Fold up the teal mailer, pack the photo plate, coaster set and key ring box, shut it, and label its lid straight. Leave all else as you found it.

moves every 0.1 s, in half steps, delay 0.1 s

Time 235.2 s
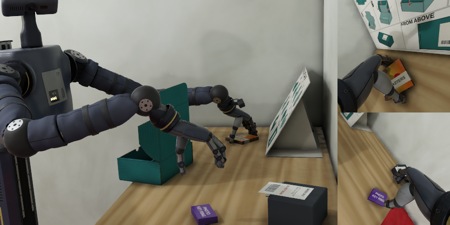C511 R515585518512599502598488517076t515501625i521592625m504592625r488593622l472594608e408558513 L570616687501600501418502443096t515517620i521390622m504389623r487389619l472392599e475573707

Lt500488504i500512504m500512502r500511503l500509506
Li500511503m500512502r500511502l500510506
Lt500490502i500508501m500510501r500510501l500508504
Lt500506498i500505501m500513501r500513500l501509504
Li500501501m500513501r500512500l501508503
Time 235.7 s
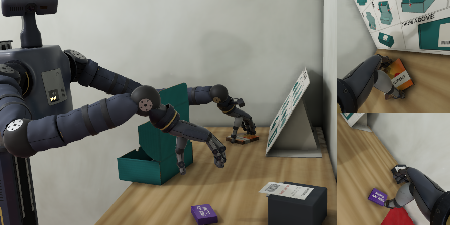C511 R514585518512599502598488517076t515501625i521592625m504592625r488593622l472594608e408558513 L569616688502600502418502443093t515508623i521401625m504400625r487401621l472403606e475573708

Lt500504499i500503501m500500501r501500500l500502501
Lt500489503i500507501m500499500r500501500
Lt500476505i500513501m500501500r500502500
Lt500470504i500516501m500505500
Lt500479503i500511501m500505500
L500496500502500496500t500494501i500504500m500501500r500501500
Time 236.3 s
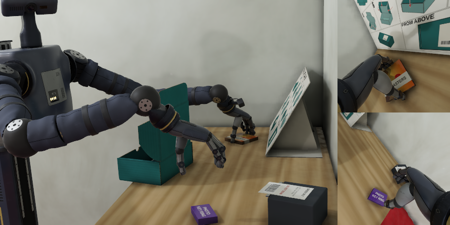C511 R514585518512599502598488517076t515501625i521592625m504592625r488593622l472594608e408558513 L569616687502600502418502443091t515511623i521405626m504405625r487407621l472406608e475573708

L500490500505500491500t500490502i500500499l500501501e495500514
L498482500507500487500t500478504i500506501m500504500r500503500
L498474498507500487500t500467503i500514502m500508500r500505501
L498464498t500464502i500518502m500511500
L500448500t500466502
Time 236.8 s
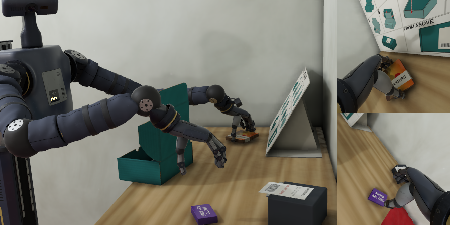C511 R515585518512599502598488517076t515501625i521592625m504592625r488593622l472594608e408558513 L569613687509599506418511444090t516508624i521403625m504404625r487405621l472408608e474574711

L502438500
L500434500t499466502r501505500
L500428500
L500428502
L500454500
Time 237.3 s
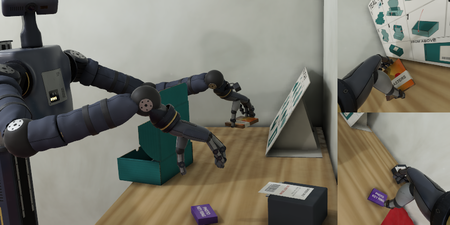C511 R515585518512599502598488517076t515501625i521592625m504592625r488593622l472594608e408558513 L570597687510599506418512444090t516508624i521403625m504404625r488405621l472408608e476569712

L498484500
hold
L500500500
R492500503500498500500t500502500i500497500m500498500r500497500l500498501
R452500521500488502500t500505500i500496500
